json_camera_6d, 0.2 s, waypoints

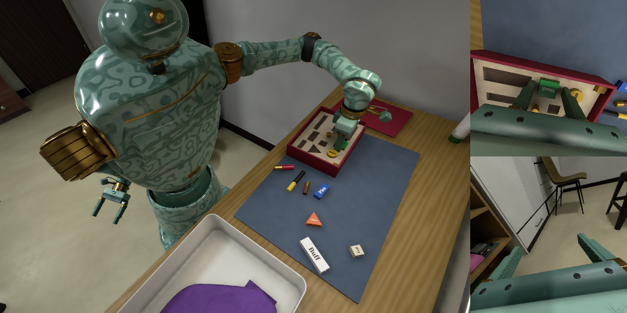R -560 262 1002, -31 88 -37, -93 -19 33, 110. L 354 -46 774, 9 66 74, -63 62 -48, 52. Base. Camera 1367, -9 -66 -74
{"right": {"position": [-0.560, 0.262, 1.002], "rotation": [-0.221, -0.441, -0.870, -0.925, -0.187, 0.330], "gripper": 0.110}, "left": {"position": [0.354, -0.046, 0.774], "rotation": [0.774, 0.425, -0.469, -0.627, 0.616, -0.476], "gripper": 0.052}, "base": [0.000, 0.000, 0.000]}

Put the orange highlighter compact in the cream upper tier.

{"right": {"position": [-0.560, 0.262, 1.002], "rotation": [-0.221, -0.441, -0.870, -0.925, -0.187, 0.330], "gripper": 0.110}, "left": {"position": [0.354, -0.049, 0.770], "rotation": [0.774, 0.425, -0.470, -0.628, 0.616, -0.476], "gripper": 0.052}, "base": [0.000, 0.000, 0.000]}
